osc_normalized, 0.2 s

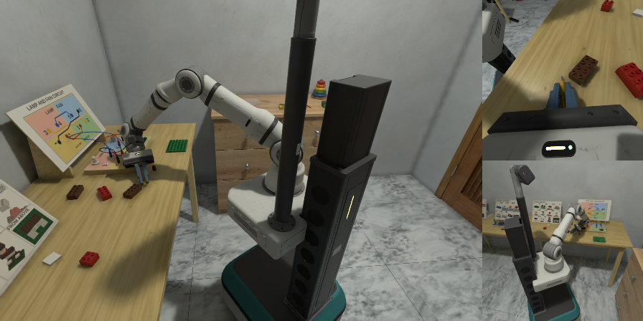R 402 424 15, -76 15 -64, 20 98 0, 10. Base. Camera -447 601 567, 68 -53 -51, -61 -79 0

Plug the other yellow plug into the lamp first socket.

[0.013, 0.005, 0.118, -0.002, -0.015, 0.001, 1.00, 0.000, 0.000, 0.000]
